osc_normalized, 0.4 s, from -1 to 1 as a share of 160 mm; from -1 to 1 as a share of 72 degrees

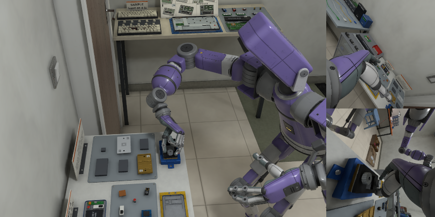R 507 -174 48, 55 44 -70, -59 81 5, 18, tips 15 23 125, 15 70 125, 7 43 74, -10 40 66. L 547 233 342, 18 -93 -31, -91 -28 31, 96, tips 15 12 123, 21 -106 124, 4 -106 125, -13 -107 122. Base. Camera 1032 613 1029, -41 -66 -63, -85 53 -1

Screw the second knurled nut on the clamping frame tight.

[0.000, 0.000, 0.000, 0.000, 0.000, 0.000, 0.81, 0.001, 0.043, 0.000, 0.002, -0.041, 0.001, 0.000, 0.000, 0.000, 0.000, 0.000, 0.000, 0.000, 0.000, 0.000, 0.000, 0.000, 0.000, -1.00, 0.000, 0.000, 0.000, 0.000, 0.000, 0.000, 0.000, 0.000, 0.000, 0.000, 0.000, 0.000, 0.000, 0.000, 0.000]
